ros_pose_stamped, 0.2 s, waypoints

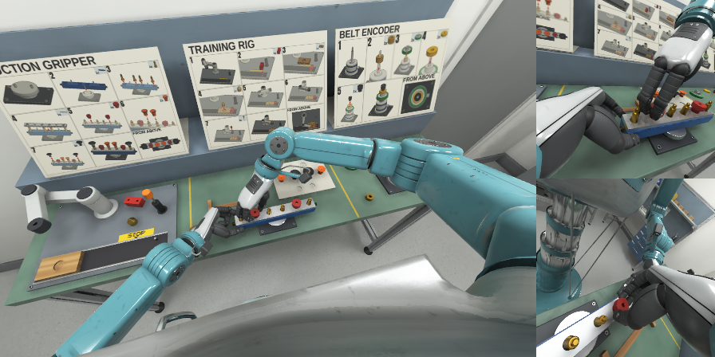R 368 -48 85, 0 -1 -100, -44 90 -1, 19, tips 15 30 124, 21 65 125, 4 64 125. L 367 4 45, 0 -79 -62, -100 -1 0, 17, tips 15 -25 124, 14 -69 125, 6 -45 63. Base. Head -14 54. Camera 106 -18 615, 56 -14 -81, -25 -97 0
right_pose: {position: {x: 0.3682, y: -0.0476, z: 0.0853}, orientation: {x: 0.226, y: -0.974, z: 0.005, w: 0.002}}
right_gripper: {position: 0.0192}
right_thumb: {thumb_x: 0.0146, thumb_y: 0.0301, thumb_z: 0.1239}
right_index: {index_x: 0.0210, index_y: 0.0650, index_z: 0.1250}
right_middle: {middle_x: 0.0040, middle_y: 0.0637, middle_z: 0.1250}
left_pose: {position: {x: 0.3672, y: 0.0041, z: 0.0451}, orientation: {x: 0.638, y: -0.633, z: 0.310, w: 0.310}}
left_gripper: {position: 0.0166}
left_thumb: {thumb_x: 0.0150, thumb_y: -0.0255, thumb_z: 0.1239}
left_index: {index_x: 0.0144, index_y: -0.0694, index_z: 0.1252}
left_middle: {middle_x: 0.0064, middle_y: -0.0448, middle_z: 0.0627}
base: {forward: 0.0000, left: 0.0000, turn_left: 0.000}
head: {pan: -0.250, tilt: 0.950}

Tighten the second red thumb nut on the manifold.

right_pose: {position: {x: 0.3676, y: -0.0469, z: 0.0844}, orientation: {x: 0.003, y: -1.000, z: 0.001, w: 0.000}}
right_gripper: {position: 0.0041}
right_thumb: {thumb_x: 0.0172, thumb_y: 0.0441, thumb_z: 0.1199}
right_index: {index_x: 0.0206, index_y: 0.0564, index_z: 0.1225}
right_middle: {middle_x: 0.0042, middle_y: 0.0582, middle_z: 0.1229}
left_pose: {position: {x: 0.3670, y: 0.0042, z: 0.0451}, orientation: {x: 0.638, y: -0.633, z: 0.309, w: 0.310}}
left_gripper: {position: 0.0012}
left_thumb: {thumb_x: 0.0185, thumb_y: -0.0605, thumb_z: 0.1098}
left_index: {index_x: 0.0210, index_y: -0.0331, index_z: 0.1094}
left_middle: {middle_x: 0.0064, middle_y: -0.0449, middle_z: 0.0627}
base: {forward: 0.0001, left: 0.0000, turn_left: 0.000}
